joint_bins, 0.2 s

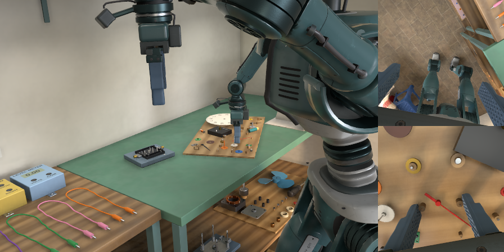R joints 49 109 -106 96 101 -35 -9, 140 -615 23, 0 -1 -100, -20 -98 1, 58. L joints 126 38 -98 105 -59 97 -114, 392 140 410, 0 0 -100, 0 -100 0, 110. Torso joints 447. Base. Camera 352 837 571, -1 -95 -32, -100 3 -5

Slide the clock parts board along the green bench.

122 129 133 142 110 132 150 113 128 128 128 128 128 128 128 255 128 128 128 128
